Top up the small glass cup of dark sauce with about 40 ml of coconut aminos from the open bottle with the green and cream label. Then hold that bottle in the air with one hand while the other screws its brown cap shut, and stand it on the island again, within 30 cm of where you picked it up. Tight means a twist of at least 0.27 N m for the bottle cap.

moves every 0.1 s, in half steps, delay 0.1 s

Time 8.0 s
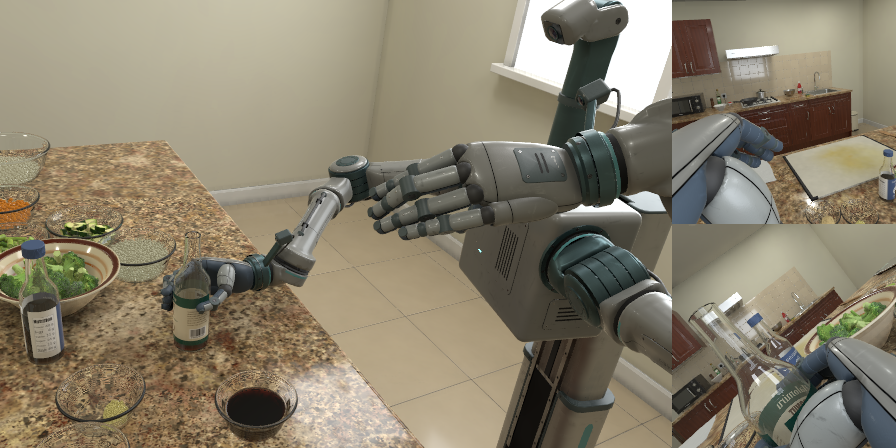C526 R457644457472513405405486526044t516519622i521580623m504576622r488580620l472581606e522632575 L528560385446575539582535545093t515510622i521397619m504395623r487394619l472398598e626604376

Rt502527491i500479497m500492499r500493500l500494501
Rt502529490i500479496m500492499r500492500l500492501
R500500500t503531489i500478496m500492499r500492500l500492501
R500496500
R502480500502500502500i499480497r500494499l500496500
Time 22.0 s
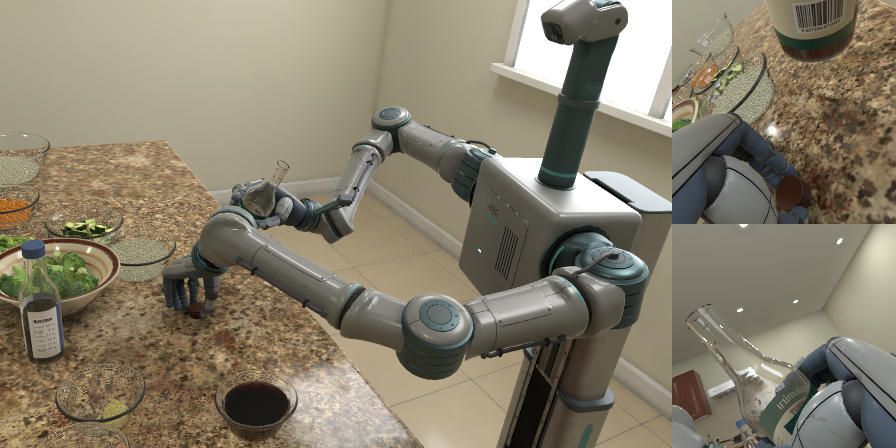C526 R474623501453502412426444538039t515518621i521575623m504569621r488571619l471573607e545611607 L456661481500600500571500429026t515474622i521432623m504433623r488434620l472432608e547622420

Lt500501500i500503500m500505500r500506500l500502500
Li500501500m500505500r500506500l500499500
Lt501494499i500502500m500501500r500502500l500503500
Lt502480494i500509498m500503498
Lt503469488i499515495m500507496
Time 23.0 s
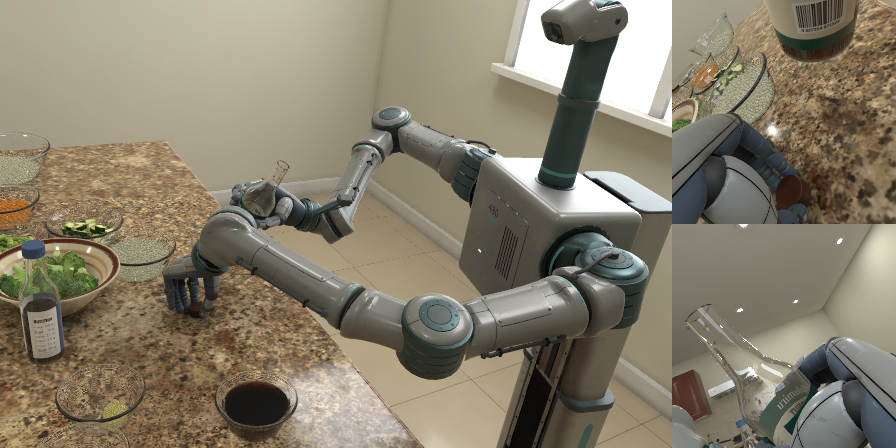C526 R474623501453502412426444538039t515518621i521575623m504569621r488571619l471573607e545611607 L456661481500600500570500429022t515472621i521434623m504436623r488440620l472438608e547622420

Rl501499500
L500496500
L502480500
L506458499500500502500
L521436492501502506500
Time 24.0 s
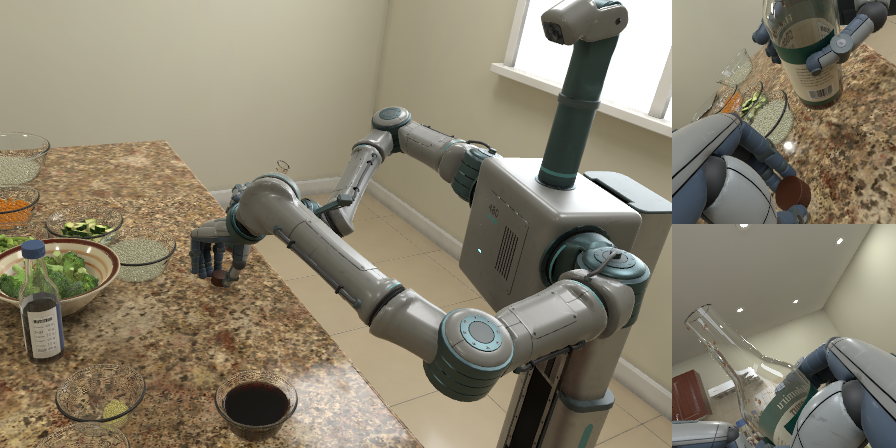C526 R474623500453502412426444538039t515518621i521575623m504569621r488571619l472573607e545611607 L471635473485599503566512425021t515472621i521434623m504437623r488440620l472438608e557616401

R504500487 L569418468504506518500
R509502472 L563414469503506516500
R513504454500500500500 L557410470503508516500
R517506442498498500500 L554410473503508514500
R519506431e447502448 L554408475503506514500
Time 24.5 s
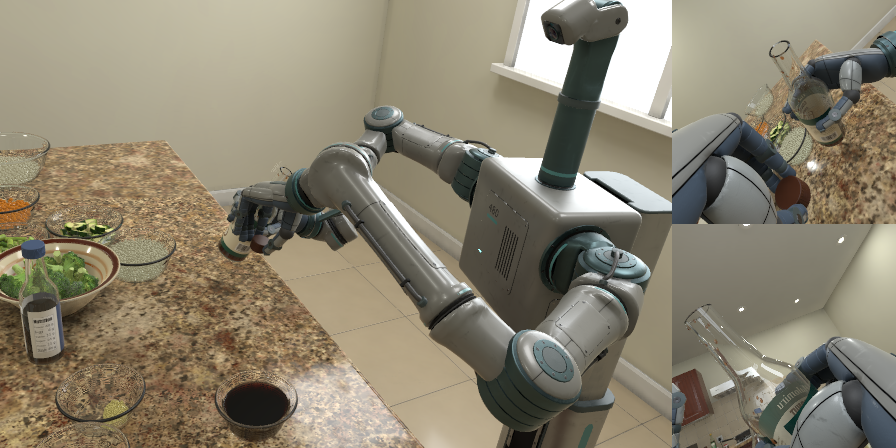C526 R476624491454502411426445538039t515518621i521575623m504569621r488571619l472573607e537609600 L487612465470595507558525422021t515472621i520434623m503437623r488440620l472438608e570611388

R522506426 L552410475503506514500
R524508426500500498500 L554424475503506514500
R524508426 L554446473503506514500
R521506424498498500500 L546472474502504512500
R522506426 L535496481502504508500t501474489i500518494e549498478
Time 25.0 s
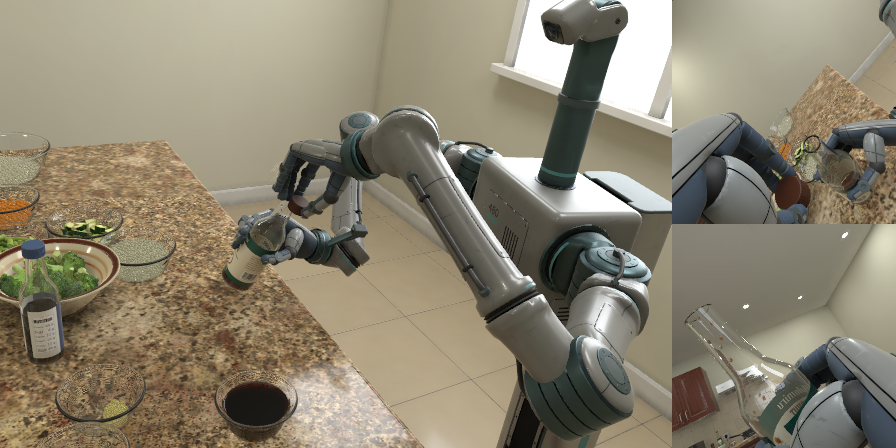C526 R481626473454501411425445538039t515518621i521575623m504569621r488571619l472573607e525610586 L500595458459590511551533420021t515472621i520434623m503437623r488440620l472438608e579608383

R518506435 L520506490501502504500t500480493i500515496m502509496
R516504448
R512504461 Lm501509496
R509502472 Li499514497
R505500485
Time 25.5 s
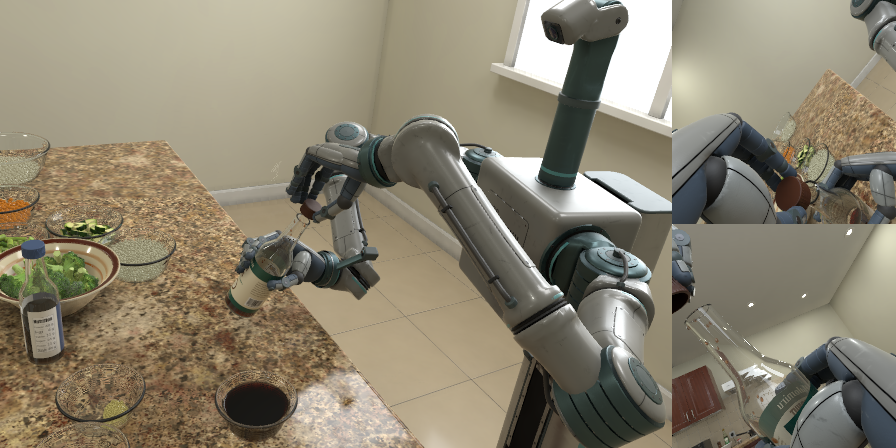C526 R485628458455500411426445538039t515518621i521575623m504569621r488571619l472573607e518612570 L503595456456589512549535420022t513472621i521435623m504436623r488440620l472438608e586608380

hold
hold
hold
hold
L497504505488496490500
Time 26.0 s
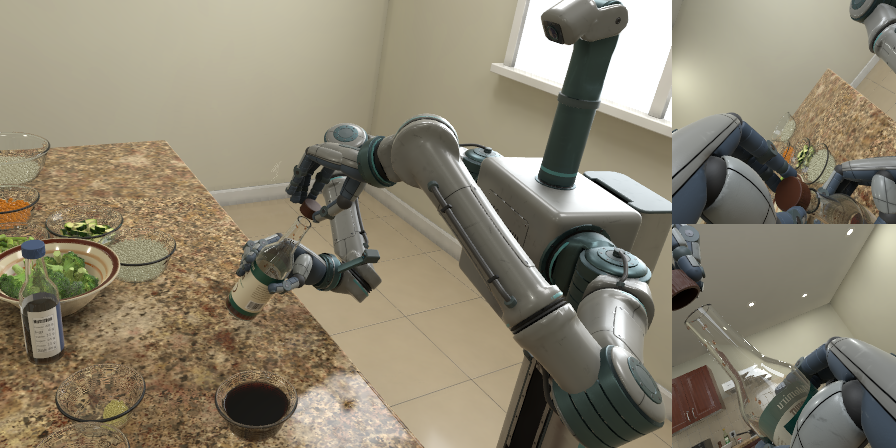C526 R485628457455500411426445538039t515518621i521575623m504569621r488571619l472573607e517612568 L503595456457589512549535420022t513472621i521435623m504436623r488440620l472438608e586608380

L492508512478492482500
L489508516473490479500t503477492i499515496m501510496
L491508516473490479500t503479493i499514496m501509497
L496508509483492487500t503477492i499515496m501510496
L498506502t504474490i499516495
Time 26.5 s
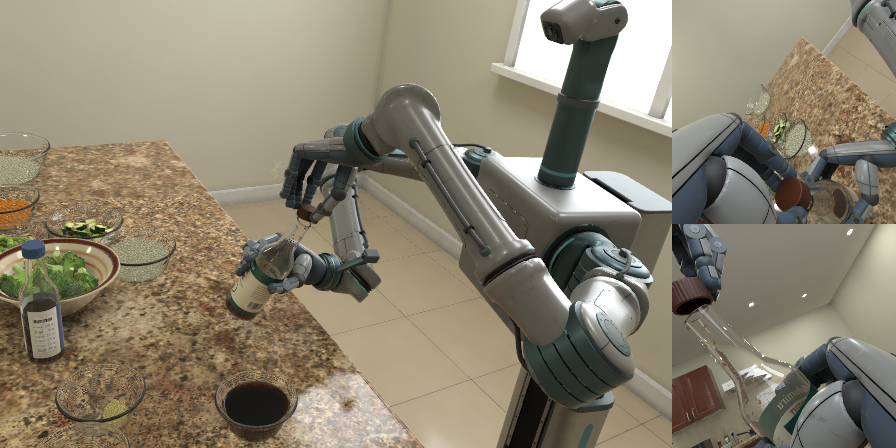C526 R485628457455500411426445538039t515518621i521575623m504569621r488571619l472573607e517612568 L501598459471595490559509420022t514473622i521435623m504437623r488440620l472438608e576598386

L500506498t503479492i499513496m500509496
L500504498
L502504498502502502500t503479493
L505504495507504507500
L506504491515506511500
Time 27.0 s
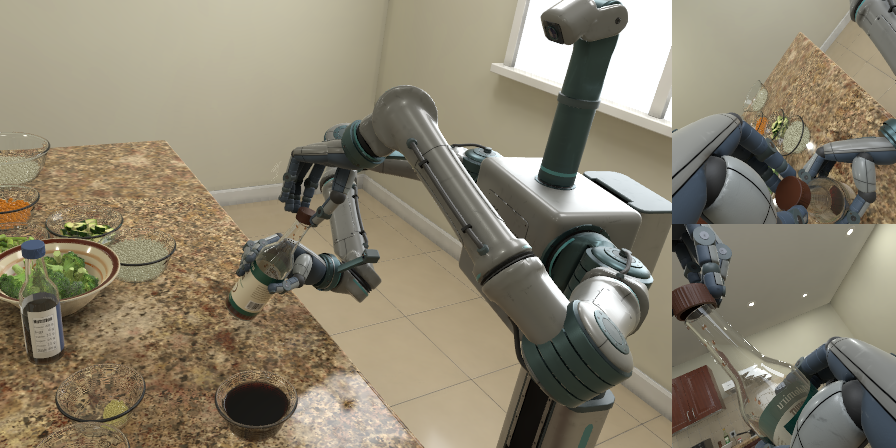C526 R485628457455500411426445538039t515518621i521575623m504569621r488571619l472573607e517612568 L502599458469595493558512419022t515472622i521435623m504437622r488440620l472438608e578600385

Rt503531491r500497499l499499500 L506504491520508516500
L505504493522508518500
L501506496520506516500
Re501506506 L500504498512504510500t501479493m501508497
L500502500507504505500
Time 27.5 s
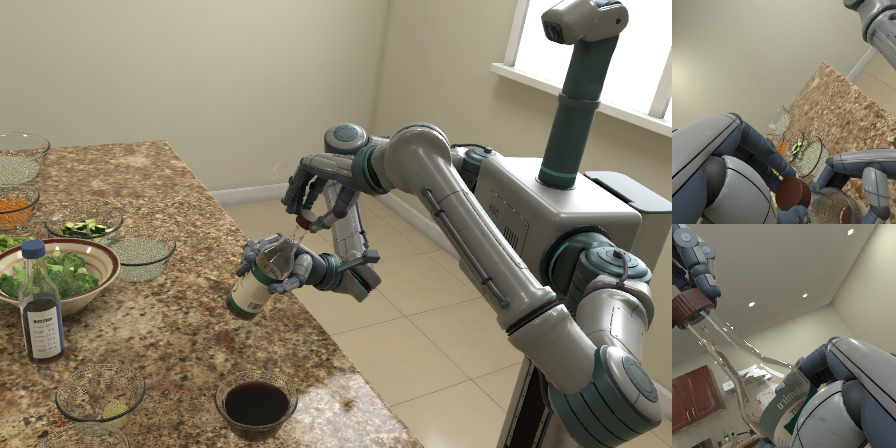C526 R485628457455500411426445537039t515518622i521575623m504569621r488571619l471573607e517612568 L502600457457590510550533420022t515473622i521435623m504437622r488440620l472438608e585608380

hold
hold
hold
L498502502
L496504503
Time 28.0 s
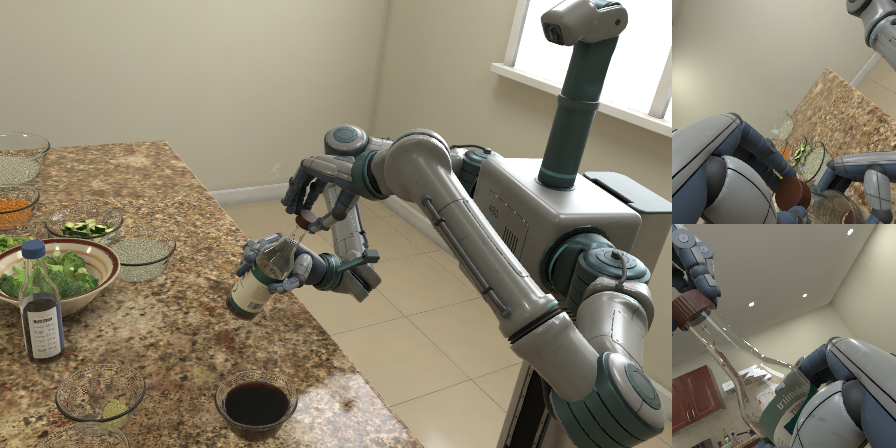C526 R485628457455500411426445538039t515518622i521575623m504569621r488571619l471573607e517613568 L502600457456589512549535420022t514473622i521435623m504437622r488440620l472438608e586610379

L496506503
L496508503
L498508500
L498506500
Rr500498500l501499500 L498506500
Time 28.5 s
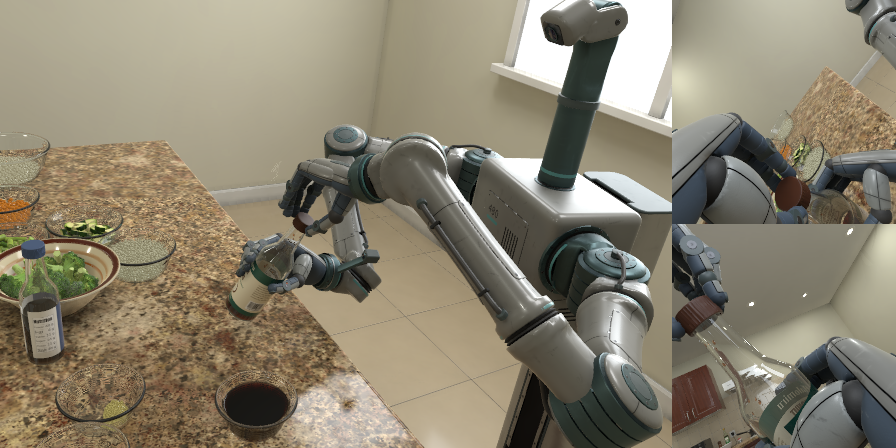C526 R485628457455500411425445538039t515518622i521575623m504569621r488571619l471573607e517613568 L501602458456589512549535420022t514473622i521435623m504437622r488440620l472438608e586611380

Lt502477492i499514497m500509497
R500498500 L502498500t503474490i499516496m500510496
L502498500
Lm501510496
hold
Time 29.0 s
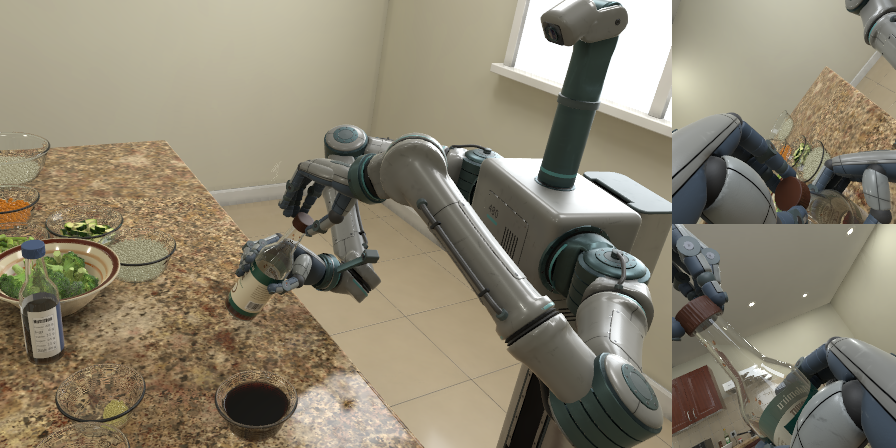C526 R485628457455500411425445537039t515518622i521575623m504569621r488571619l472573607e517613568 L501602458456589512549535420022t514473622i521435623m503437622r488440620l472438608e586611380

hold
hold
L500500500492512502500t502479493i500514497m501509497
L500502500480536504500
L500504500469560506500i500514496
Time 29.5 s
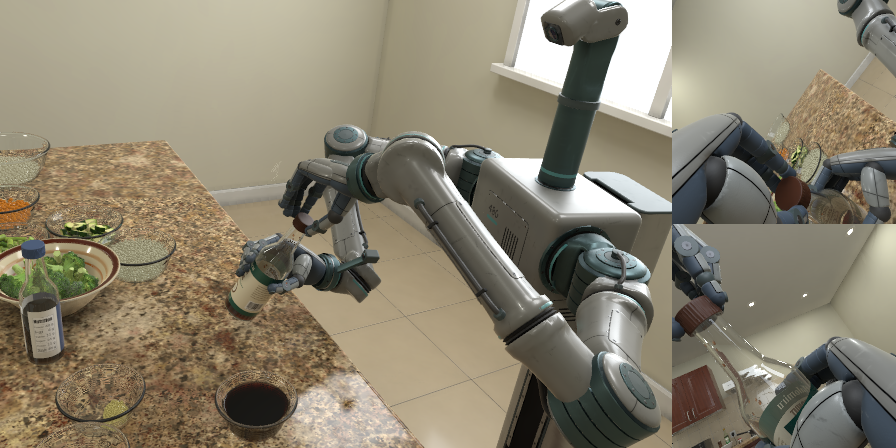C526 R485628457455500411426445538039t515518622i521575623m504569621r488571619l472573607e517613568 L501602458456589512542532415022t515473622i521435623m504437623r488440620l472438608e585611380

L500504502461578510500t501477492i499514496
L500502502455588511500t502472489i499517495m501510496
L500502502453594511500t502469486i499519494m501511495
R502498502 L500502502453594511500
L502502500453592511500
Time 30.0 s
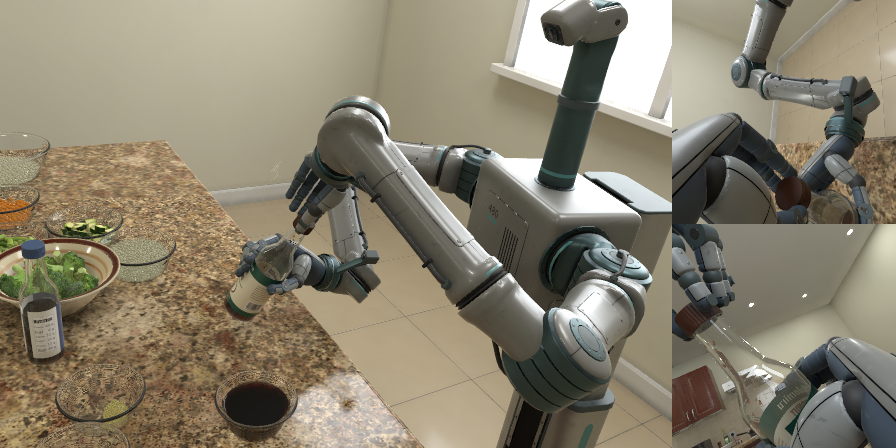C526 R485628457455500411426445538039t515518622i521575623m504569621r488571619l472573607e517614568 L501602458456589513459492409021t515472621i522435623m504437623r488440620l472438608e570599390

L502502500452592514500t503470487
L500502500452592514500
L500502500451592512500
L500502498451592512500
L500502498452592514500
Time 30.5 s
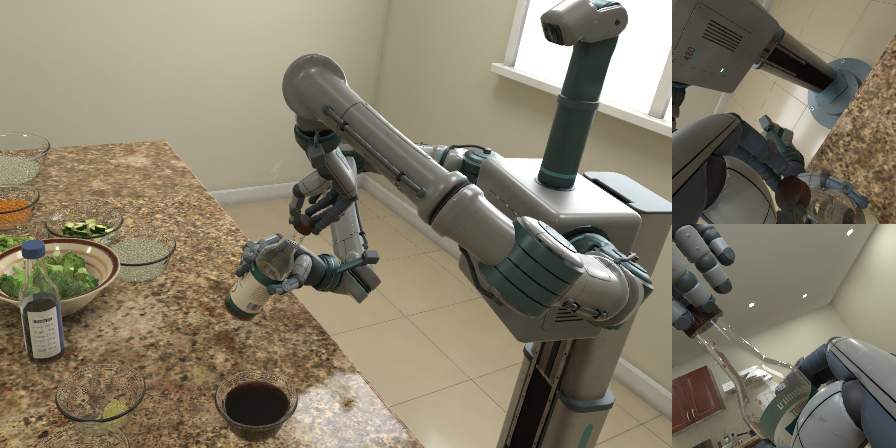C526 R485628457455500411426445538039t515518622i521575623m504569621r488571619l472573607e517614568 L501603458456589514411458483021t514472621i523435623m504437623r488440620l472438608e564578405

L498500498452592514500
L498500498452592514500
L498502498452590514500
L497502496452592514500
L498500498452592514500
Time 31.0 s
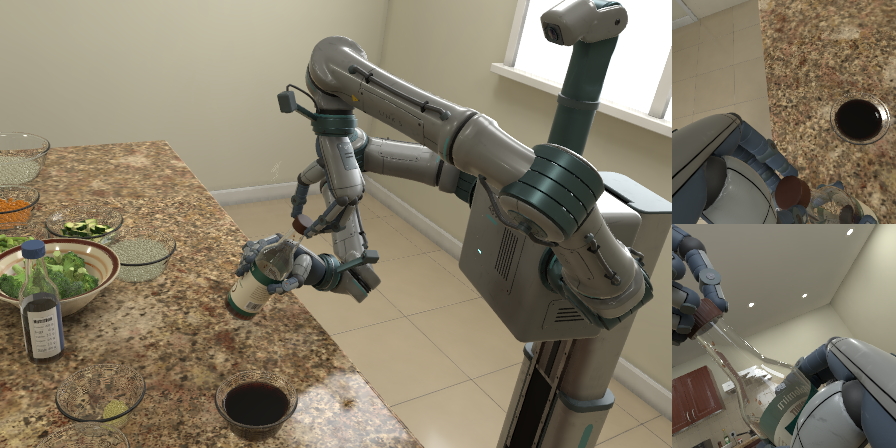C526 R485628457455500411426445538039t515518622i521575623m504569621r488571619l472573607e517613568 L501603457456589514435458563021t514472621i523435623m504437623r488440620l472438608e569565414

Rt505532491r500497499 L498500498452594514500
L498500500454592513500
L498500500454592513500
L498500500456588513500
L498500500462580512500t504470488m500512495
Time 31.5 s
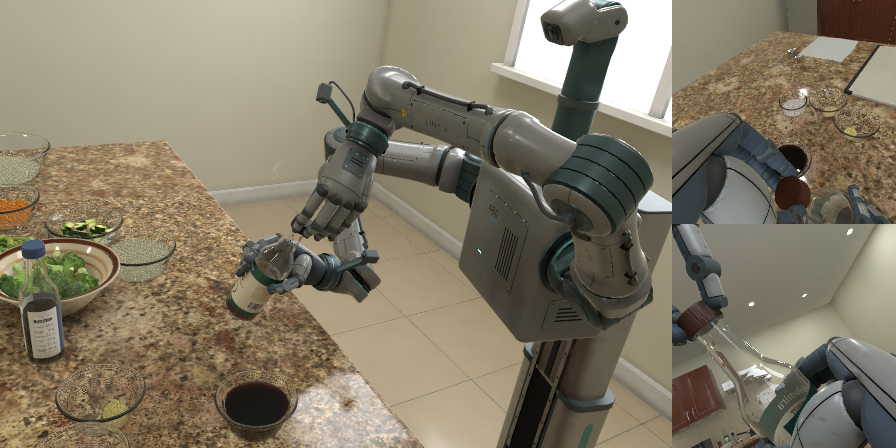C526 R485628457455500411426445538039t515518622i521575623m504569621r487570619l472573607e517613569 L500603457456589513516493599021t514472622i523435623m504437623r488440620l472438608e579560410

L498500502467568509500
L500500502473556507500
L498502502479546506500
L498502500483538506500
Rt502531490i500482497m500491496 L500502500485534505500
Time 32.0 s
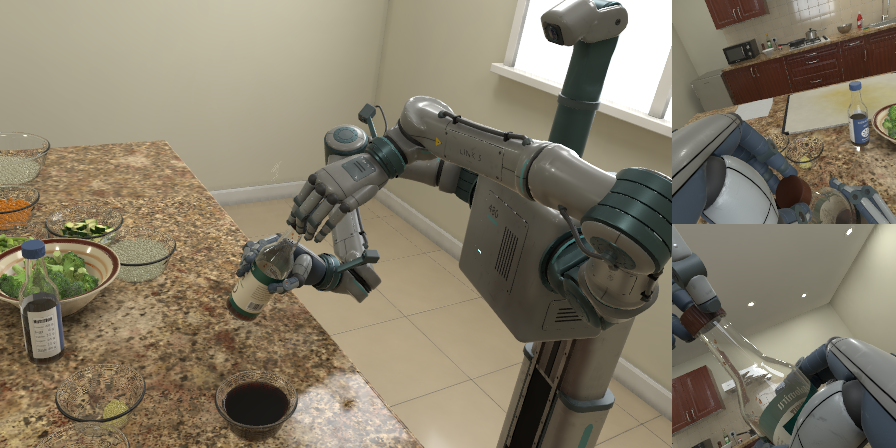C526 R485628457455500411425445538039t516518622i521575623m504569621r487570619l472572607e517613568 L500603457457589513567522571020t519472622i522435623m503439622r488440620l472438608e589565397

L500500500485532505500t498470487i498520494
L498502500484532503500
L498502500484532503500
L500502500485534505500t494471487i499521493
L500502500485534505500
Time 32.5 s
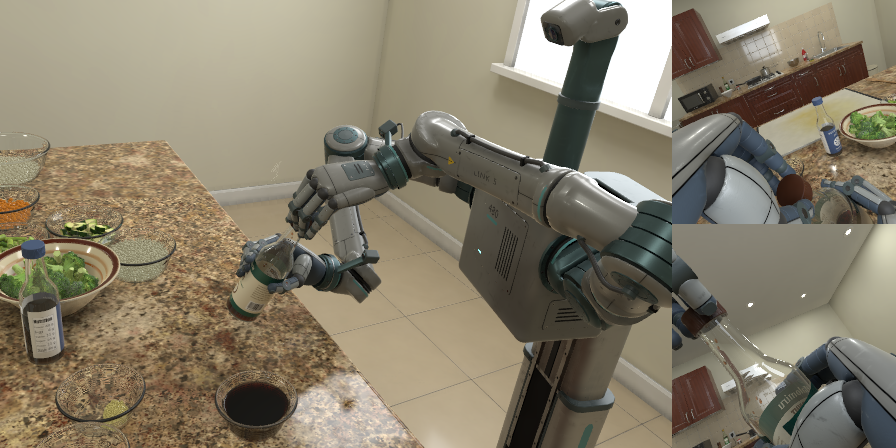C526 R485628457454500411426445538039t516518622i521575623m503568620r487570619l472572607e517614568 L500603457457589513582533547019t522471622i520434623m503440622r488440620l472438608e593570392

L500500500487528505500t491471487m502508496
L498500500490518502500
Rt500531491m501492497 L498500502492514502500t489472487i502523493m501507497
L498502502494512501500
L500502500494512501500
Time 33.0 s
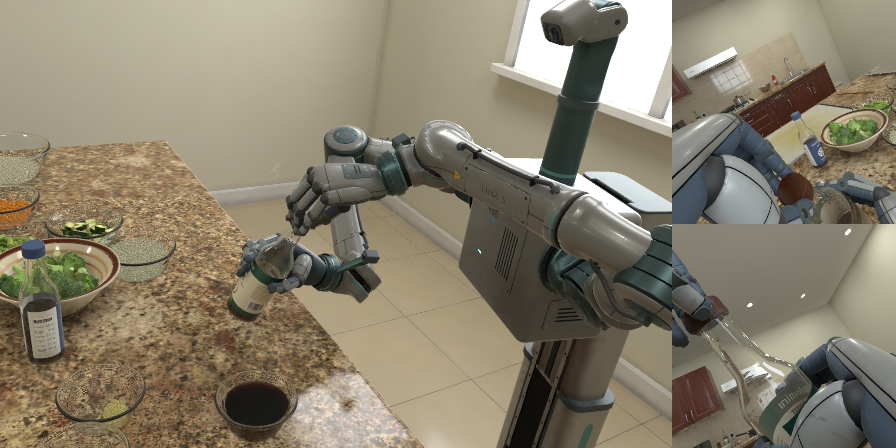C526 R485628457454500411426445538039t517518622i521575623m504568620r487570619l472572607e517614568 L500603457457589512588539526019t522471622i519434623m504441621r488440620l472438608e596574387

L500502500494512501500t488471486m501506497
R500500500500500500500 L500500500500498500500
Lt486471486
hold
hold
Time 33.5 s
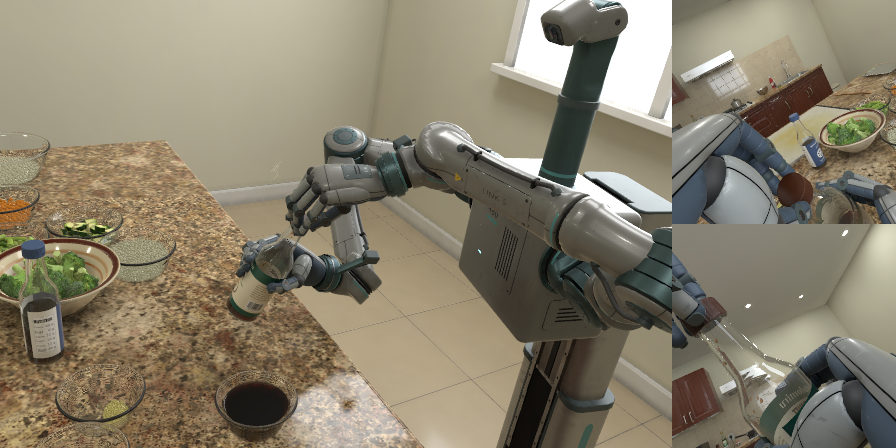C526 R485628457454499411426446540038t516518622i521575623m504568620r487570619l472572607e517614568 L500603457457589512588540525020t518471622i520433623m504440621r488440620l472438608e596575387

Lt489472487
Rt501524493m500498500r500498500l501496500 L502500500500504500500t498474489i499522494m501511496
hold
L500500500494510501500
Rt502524493i500486498r500498500 L498500500488520502500
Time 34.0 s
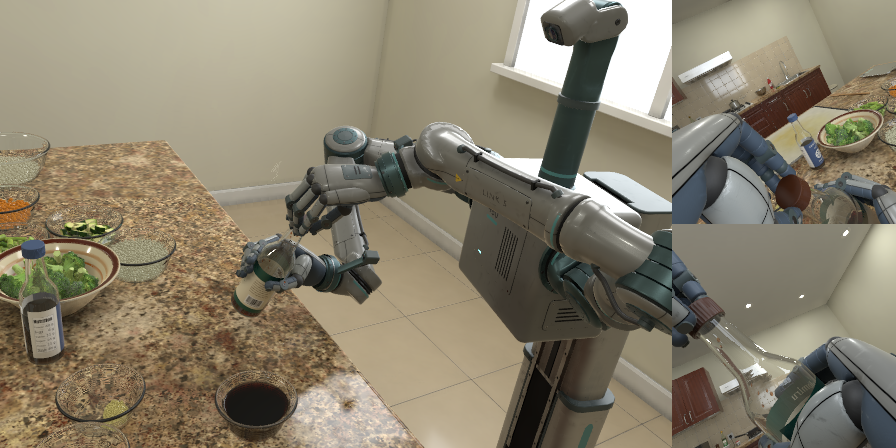C526 R485628457454499411426446539030t515523621i521572622m504565619r488567619l472573607e517614568 L500603457457589512589540522020t511471621i520434623m504438623r488440620l472438608e596575387

L500502500486528503500t500473488i500521493
L500504500487528505500
Ri500485497r500501500 L500502500491520504500
hold
hold
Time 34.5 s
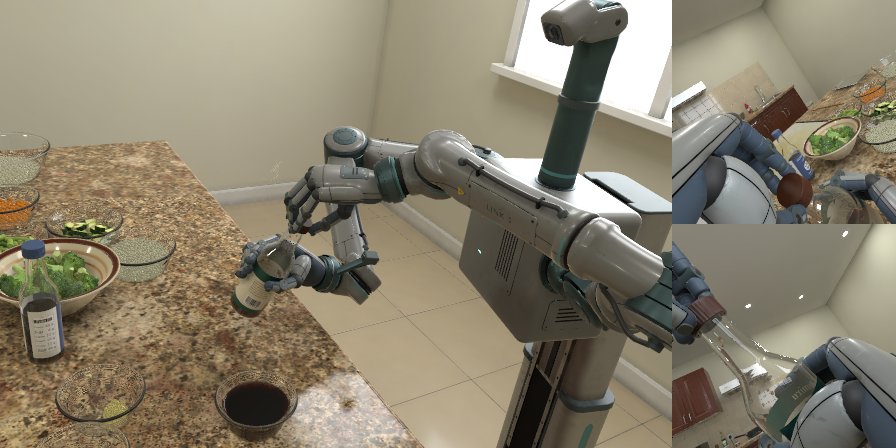C526 R485628457453499411426446540030t515523621i521572622m504564619r487567619l472573607e517614568 L500603457457589512590543502020t515471621i521434623m504439622r488440620l472438608e599579384

Lt498477491i499519495m501507497
Ri499486498r500498500 Lt498490497i500508499m500503499
L500502500t500501500i500499500m500499500r500499500l500499500
Lt499503500i500498500m500497500r500497500l500497500
Rr500502500 Lt498504500i500495500m500495500r500495500l501495500
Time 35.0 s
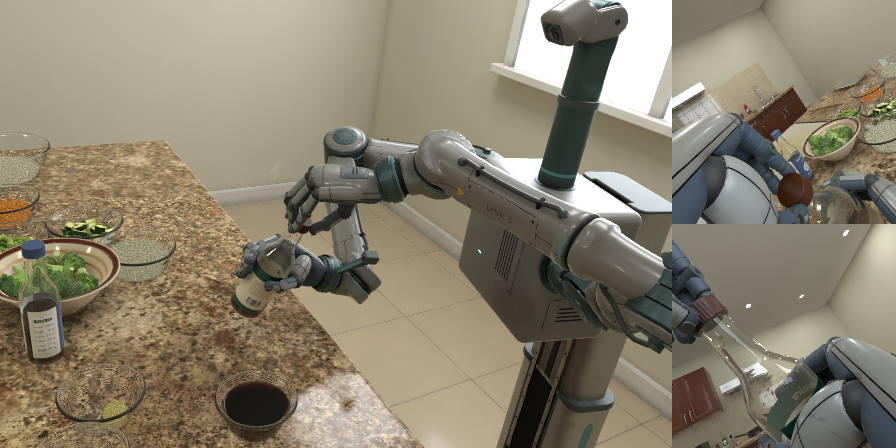C526 R485628457454499411426446539030t515524621i521573622m504564620r487566619l472573607e517614568 L500603457457589512590544502024t516474622i521431623m504438622r488439620l472437608e599579384

Lt498506500i500492500m500488500r500486500l501486499
L500500500500500500500t499505500i500495499r500488500l500488499
Rr500498500l501497501 Lt500503500i500499499r500492499
Lt501502500i501500500m500496500r500496499l499496500
L508484498502498500500t501506500i500494500m500493500r500493500l500494499
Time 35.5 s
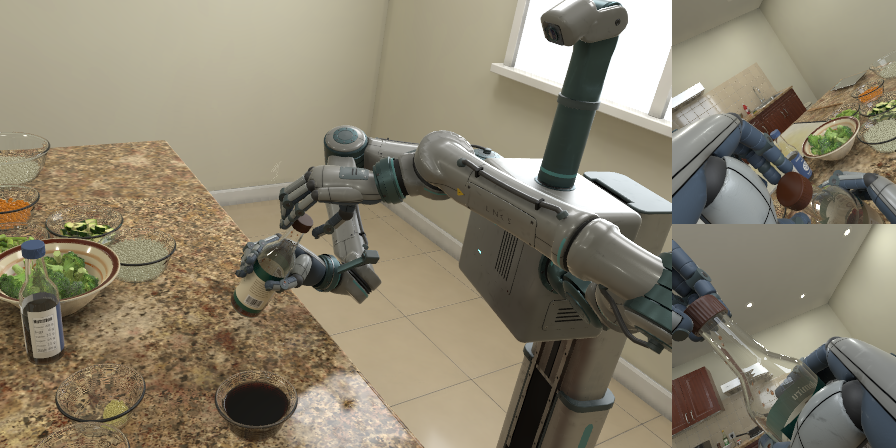C526 R485628457454499411426445539030t515524621i521573622m504564620r487567619l471574608e517614568 L500604458457589512590543502038t514479622i521426622m504427622r488426619l473424607e599579384

Rt502523494m500499500r500502500l502496500 L517468494504494499500
R502498500r500503500l502498500 L527460472504490499500l500496499
L536462444506488499500i500499500
R491500498499498496500t501523493r500497500 L538470427506488499500
R476504495498496490500 L534480426505490497500
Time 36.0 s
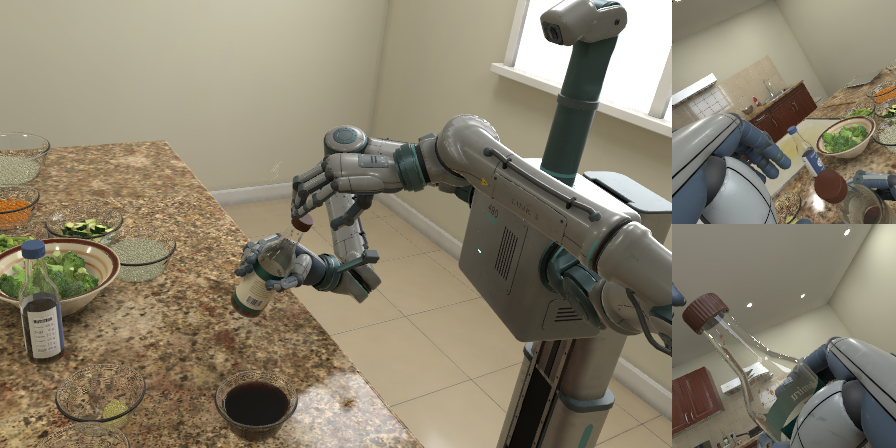C526 R484628457455500411425447538030t516524621i521573622m504565620r487568619l472575608e517614568 L507595447456589513590543511050t515484622i521420623m504420622r488420620l472418606e608583380

R462508495496494482500 L525486440504492497500
R453510497496490478500t500522494r500503500 L516490456502494498500
R449510498493490477500 L508494478
R453508497494490479500 L503498493500498500500
R454510495496492480500r500497499
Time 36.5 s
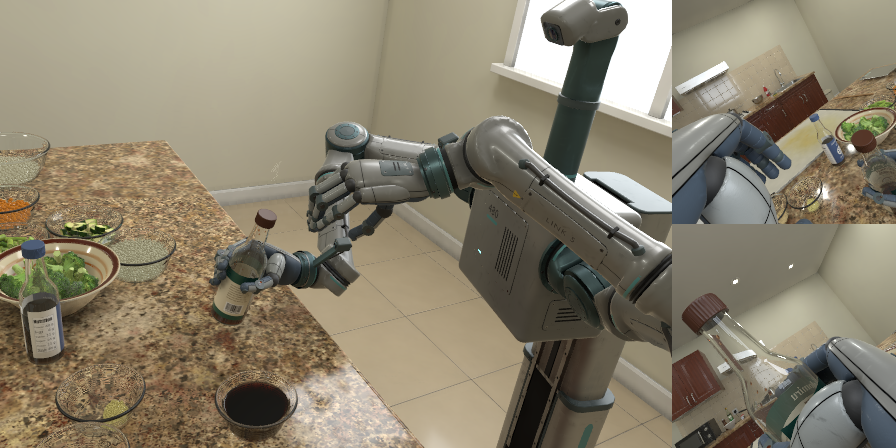C526 R474631456461502408414462535030t515524621i521573622m504565620r487569619l471575608e517612570 L511592437457589513590541516050t515485622i521420623m504420622r488420620l472418606e614589378

R456510497496492480500
R461512498496492482500
R463512499496494482500
R469512498497494484500
R471512498497494486500
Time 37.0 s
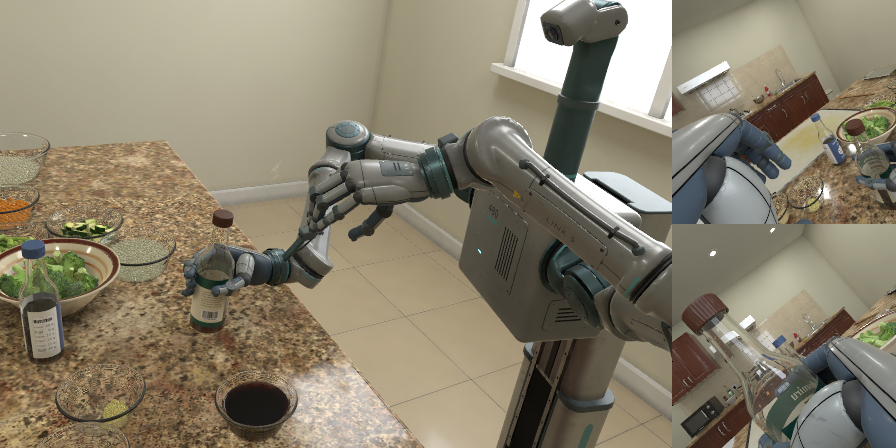C526 R463634455469503405407479530030t515524620i521573622m504565620r487566618l471575608e518611570 L511592437457589512590541517050t515485622i521420623m504420622r488420620l472418606e615589378

R471514498497494486500
R475516497498494488500
R484520499498496492500
R492524500e499516496
R496524501502500498500e499516496
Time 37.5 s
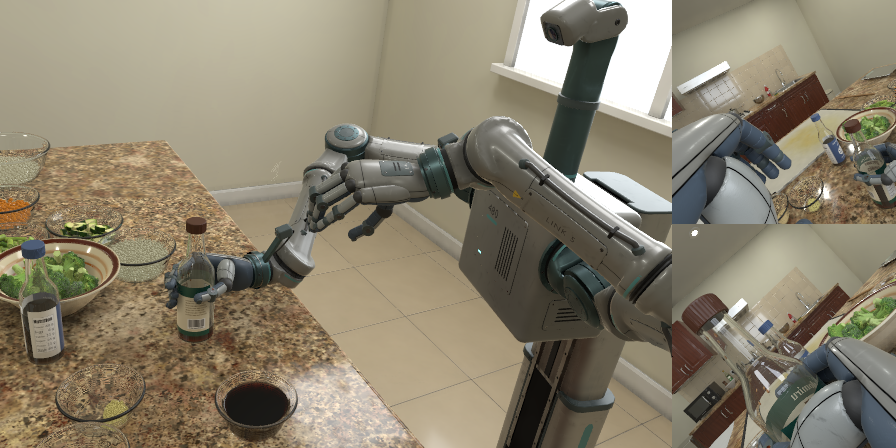C526 R457639454474503404404489526030t515524620i521573622m504565620r487566618l471575608e517613569 L511592437457589512590541517050t515485622i521420623m504420622r488420620l472418606e615589378

R500522500e499512496
R500512500e499508496
R502506500t501522494m501500500l503497500
hold
hold
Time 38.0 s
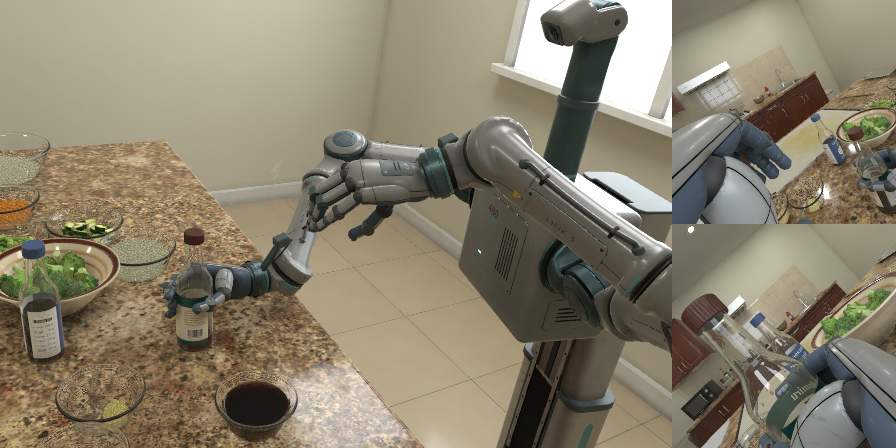C526 R456643454474504404404490526030t515524620i521573622m505565620r487566618l472576608e517616569 L511592437457589512590541517050t515485622i521420623m504420622r488420620l472418606e615589378

Rm499499500r500498500l502495500
R500502500
R500506500
R500498500t502522494r500501500l501494500
hold
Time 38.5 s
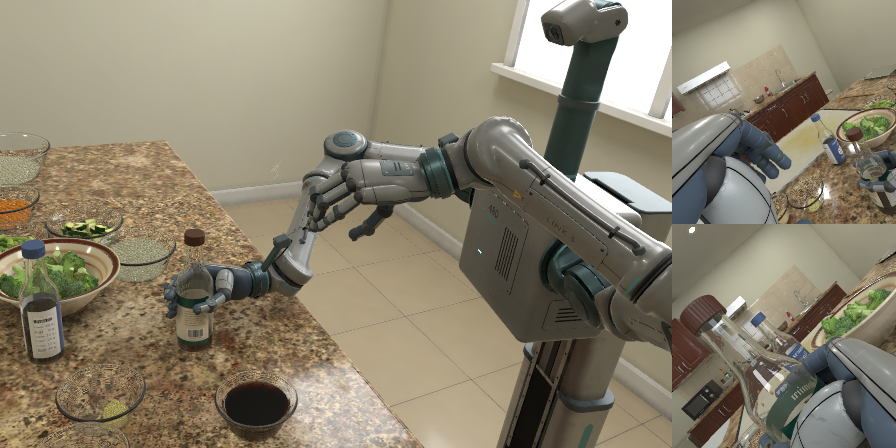C526 R457644454474504404404490526030t515524620i521573622m504565620r487566619l473574607e517616569 L511592437457589512590541517050t515485622i521420623m504420622r488420620l472418606e615589378

hold
Rr501499500l501497500
hold
hold
Rt501521495l501498500
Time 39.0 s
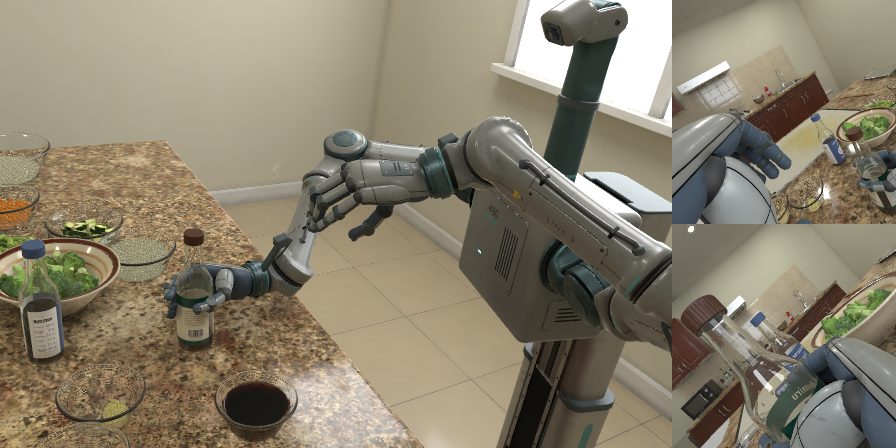C526 R457643454474504404404490526030t515524620i521573622m504565620r488566619l472573607e517616569 L511592437457589512590541517050t515485622i521420623m504420622r488420620l472418606e615589378

R500500502t501510498i500493499l500499500
Rt500499500i500501500m500501500r500501500l501500500
R500500500t500498500i500502500m500503500r500503500l500502500
Rt500497500i500504500m500505500r500505500l501503500
Rt500489501i500512501m500515502r500513501l498515497
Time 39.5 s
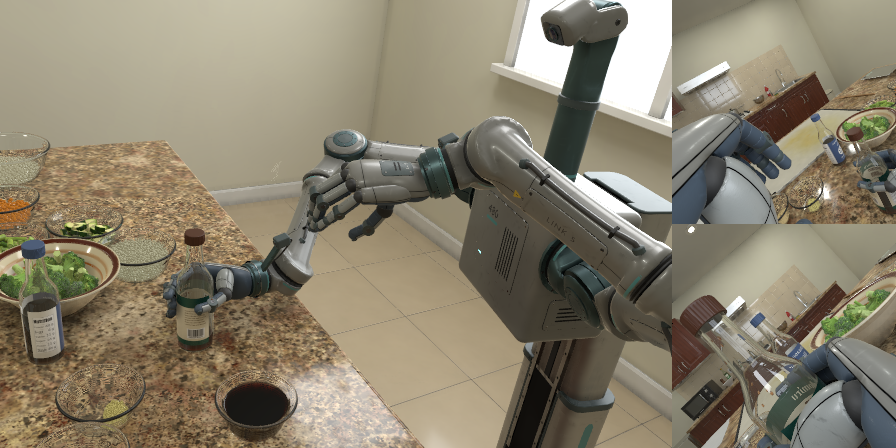C526 R456643454474504404404490526036t515520621i521575622m504567620r488568619l472575607e517616569 L511592437457589512590541517050t515485622i521420623m504420622r488420620l472418606e615589378

Rt501483501i500516500m500519502r500516501l500514496
Rt500484501i500511500m500517502r500516501l501511497
Rt500494500r500511500l501505498
Rm500504500
Rt500501500i500502500m500504500r500505499l500502499
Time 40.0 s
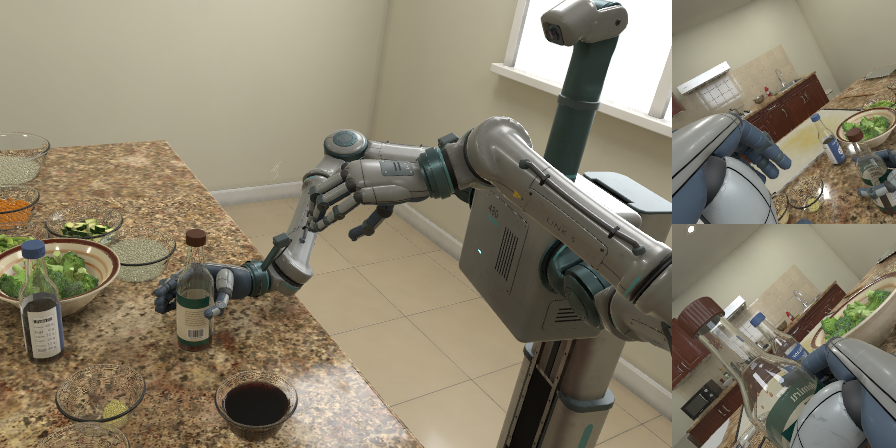C526 R456643454474504404404490526070t515504622i521590623m504588623r488588620l472591604e517616569 L511592437457589512590541517050t515485622i521420623m504420622r488420620l472418606e615589378

R502500510t500488500i500512497m500514500r500511500l500508496
R507498523
R510494541l500507497
R513490556r500505500
R515484566
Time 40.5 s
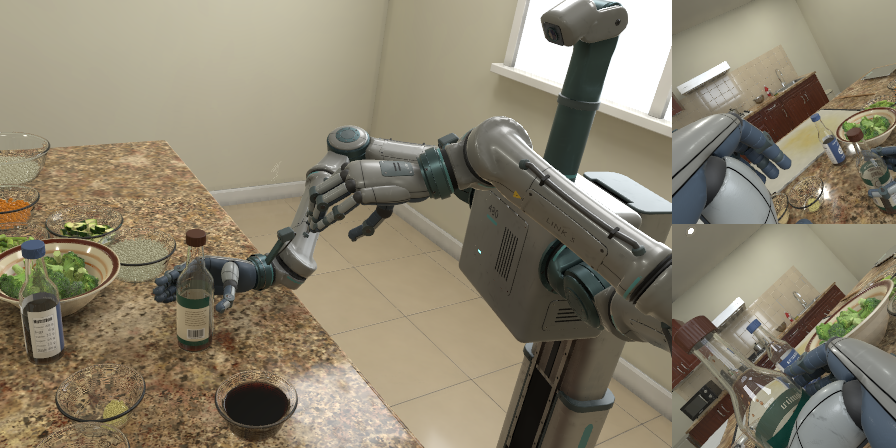C526 R459642463474504404404490526093t515493622i521601620m504602623r488601620l472600599e520615577 L511592437457589513590541517050t515485622i521420623m504420622r488419620l472418606e615589378

R518476570
R515470564
R513470555
R511474543
R508480531
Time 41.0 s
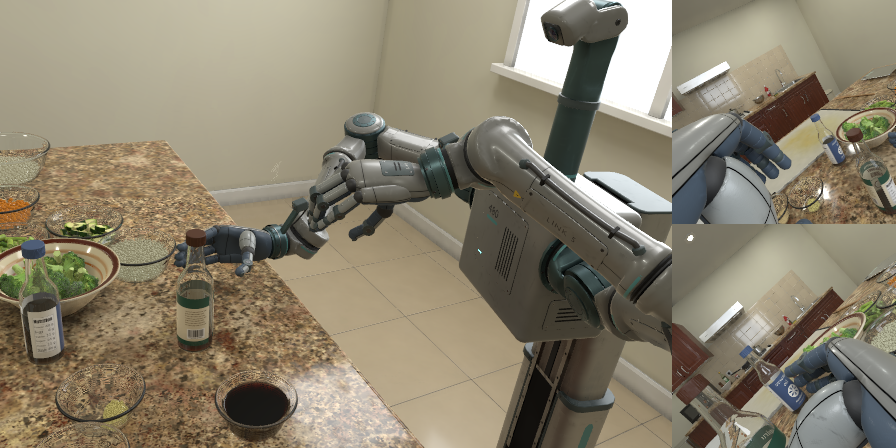C526 R463635479474504404404490526093t515493622i521601620m504602623r488603620l472600599e530611592 L511592437457589513590541517050t515485622i521420623m504420622r488420620l472418606e615589378

R504490518500500502500
R501496506
R500500500
hold
hold
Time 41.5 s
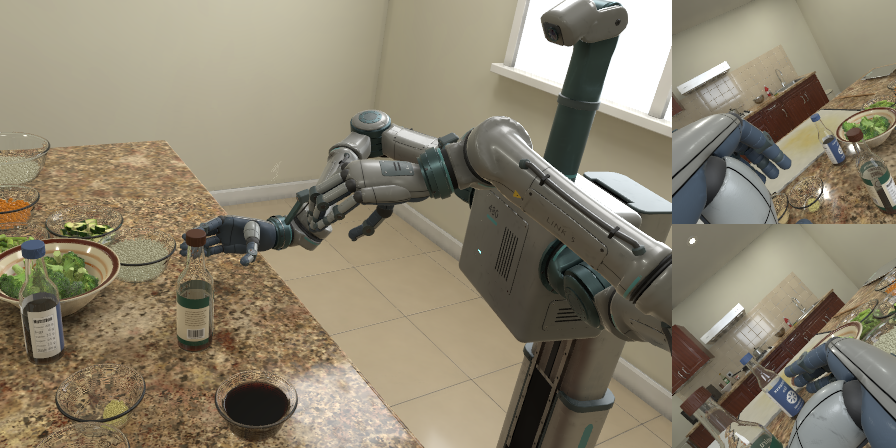C526 R464634481474504404404489526093t515493622i521601620m504602623r488603620l472600599e532611595 L511592437457589512590541517050t515485622i521420623m504420622r488420620l472418606e615589378

hold
hold
hold
hold
hold
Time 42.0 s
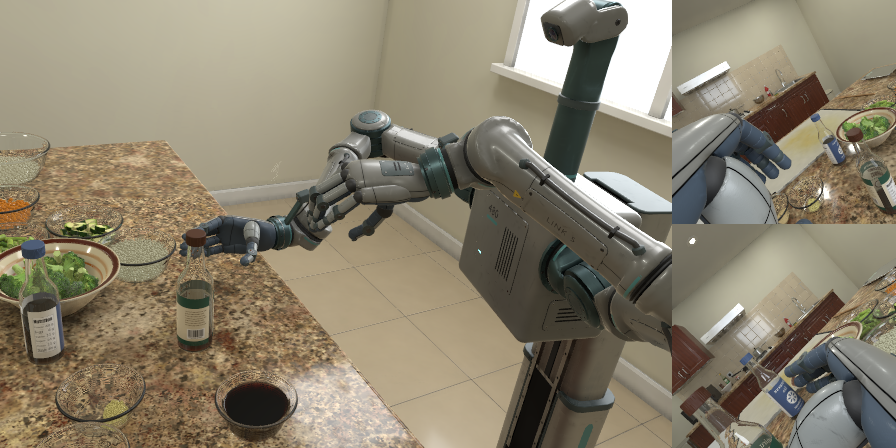C526 R464634481474504404404489526093t515493622i521601620m504602623r488603620l472600599e531611594 L511592437457589512590541517050t515485622i521420623m504420622r488420620l472418606e615589378

hold
hold
hold
hold
hold
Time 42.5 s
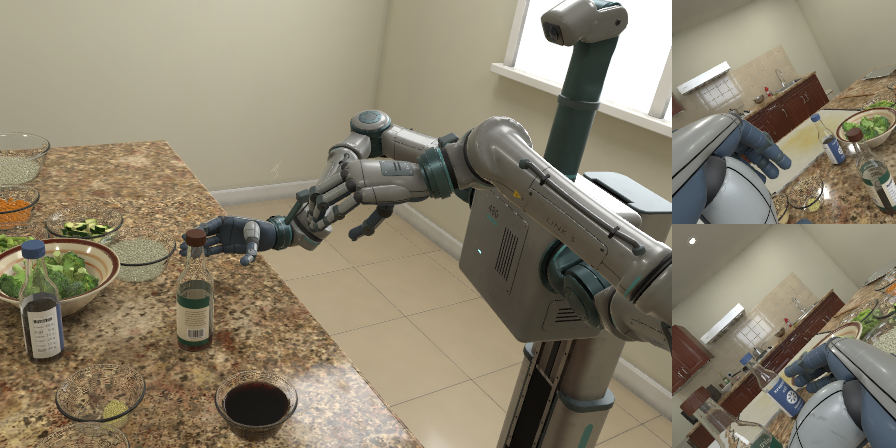C526 R464634481474504404404489526093t515493622i521601620m504602623r488603620l472600599e531611594 L511592437457589512590541517050t515485622i521420623m504420622r488420620l472418606e615589378

hold
hold
hold
hold
hold
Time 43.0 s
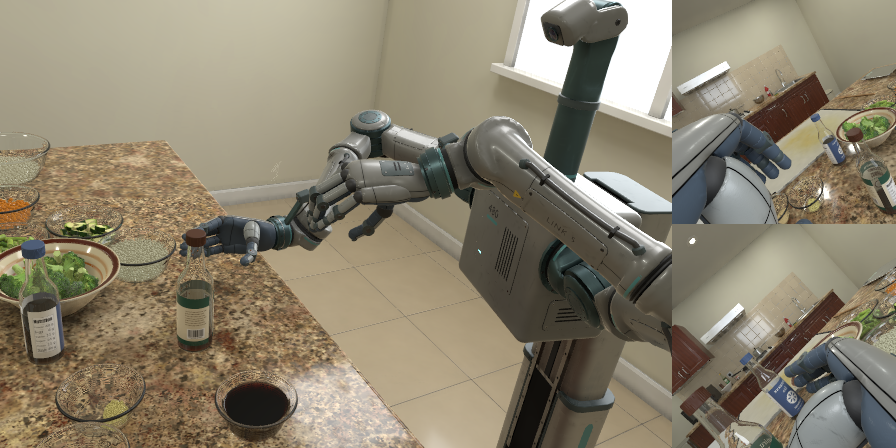C526 R464634481474504404404489526093t515493622i521601620m504602623r488603620l472600599e531611594 L511592437457589512590541517050t515485622i521420623m504420622r488420620l472418606e615589378

done
